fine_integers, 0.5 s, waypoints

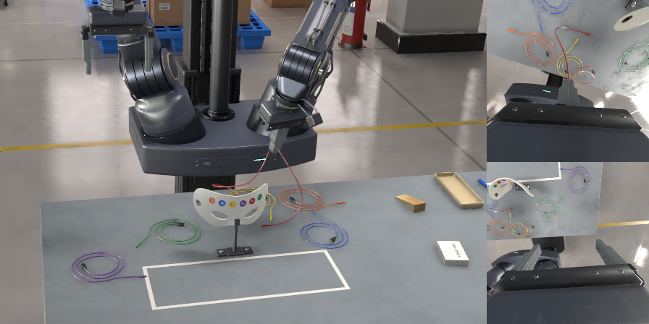R 373 -318 366, 0 0 -100, 0 -100 0, 110. L 389 25 168, -30 -8 -95, 26 -97 0, 0. Camera 1943 -511 927, -86 26 -44, 26 96 5
37325,-31842,36580,-31394,17,23,11000,38888,2495,16763,30377,4031,-4760,0

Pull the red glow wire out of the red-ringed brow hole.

37324,-31838,36553,-31402,15,14,11000,42302,5821,6442,30509,3506,-4534,0
